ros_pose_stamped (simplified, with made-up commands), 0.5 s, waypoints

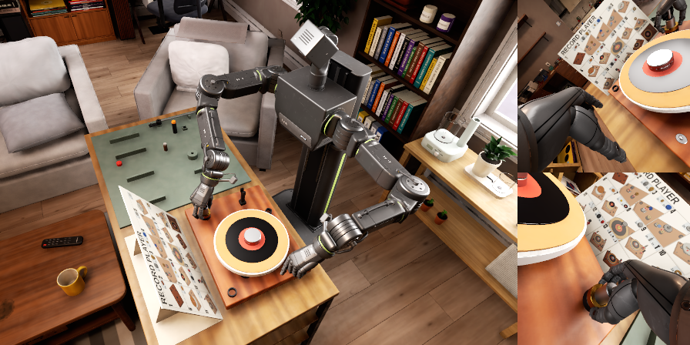R 591 65 70, 0 0 -100, 93 37 0, 36, tips 12 15 104, 20 63 105, 5 63 105, -8 36 47, -18 35 43. L 515 460 177, 0 0 -100, -94 35 0, 53, tips 13 6 105, 13 -84 105, 5 -37 62, -8 -33 55, -18 -33 50. Base. Camera 930 733 1067, -45 -52 -73, -80 60 6
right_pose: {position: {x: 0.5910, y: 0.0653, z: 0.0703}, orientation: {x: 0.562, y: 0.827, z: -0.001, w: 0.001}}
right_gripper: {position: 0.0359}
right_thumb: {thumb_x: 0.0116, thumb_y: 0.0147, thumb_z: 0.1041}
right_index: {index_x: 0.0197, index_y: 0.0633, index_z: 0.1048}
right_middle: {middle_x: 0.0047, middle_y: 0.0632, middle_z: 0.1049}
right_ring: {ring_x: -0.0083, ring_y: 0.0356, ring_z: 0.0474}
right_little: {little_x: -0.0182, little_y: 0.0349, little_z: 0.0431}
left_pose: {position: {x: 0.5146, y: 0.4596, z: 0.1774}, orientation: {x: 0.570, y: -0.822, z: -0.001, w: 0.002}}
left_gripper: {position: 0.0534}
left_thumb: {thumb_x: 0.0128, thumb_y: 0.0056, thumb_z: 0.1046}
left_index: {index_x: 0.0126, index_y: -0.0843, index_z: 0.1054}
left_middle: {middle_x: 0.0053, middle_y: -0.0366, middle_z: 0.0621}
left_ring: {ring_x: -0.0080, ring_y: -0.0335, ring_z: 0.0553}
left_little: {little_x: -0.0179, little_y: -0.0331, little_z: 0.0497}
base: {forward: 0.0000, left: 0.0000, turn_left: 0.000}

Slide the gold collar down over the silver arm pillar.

right_pose: {position: {x: 0.5906, y: 0.0647, z: 0.0698}, orientation: {x: 0.562, y: 0.827, z: -0.001, w: 0.001}}
right_gripper: {position: 0.0416}
right_thumb: {thumb_x: 0.0115, thumb_y: 0.0116, thumb_z: 0.1043}
right_index: {index_x: 0.0201, index_y: 0.0668, index_z: 0.1051}
right_middle: {middle_x: 0.0049, middle_y: 0.0667, middle_z: 0.1051}
right_ring: {ring_x: -0.0084, ring_y: 0.0349, ring_z: 0.0470}
right_little: {little_x: -0.0180, little_y: 0.0350, little_z: 0.0432}
left_pose: {position: {x: 0.5147, y: 0.4596, z: 0.1773}, orientation: {x: 0.570, y: -0.822, z: -0.001, w: 0.002}}
left_thumb: {thumb_x: 0.0130, thumb_y: 0.0057, thumb_z: 0.1046}
left_index: {index_x: 0.0120, index_y: -0.0842, index_z: 0.1053}
left_ring: {ring_x: -0.0081, ring_y: -0.0335, ring_z: 0.0554}
left_little: {little_x: -0.0173, little_y: -0.0333, little_z: 0.0493}
